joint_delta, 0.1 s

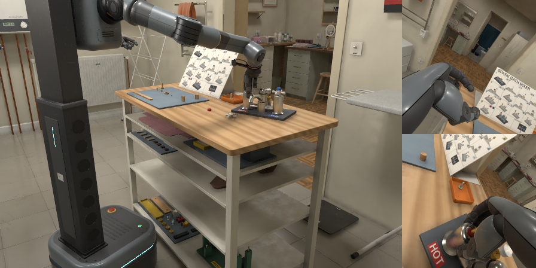R joints 9 72 -17 81 100 -51 -46, 528 -509 937, -1 0 -100, 83 56 -1, 40, tips 17 14 124, 26 71 125, 6 70 125, -13 42 56. L joints 1 72 -3 96 132 -36 11, 587 358 1109, 19 -91 -38, -98 -21 0, 19, tips 17 -22 124, 26 -71 125, 6 -44 75, -13 -40 67. Torso joints 779. Base. Camera -808 -1313 1288, 73 60 -34, 63 -78 -1

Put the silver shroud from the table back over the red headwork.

R500501500501500500501504t500498500i500503500m500503500r500499500 L500500500500500500500499t500501500i500499500m500500500r500500500 B500500500
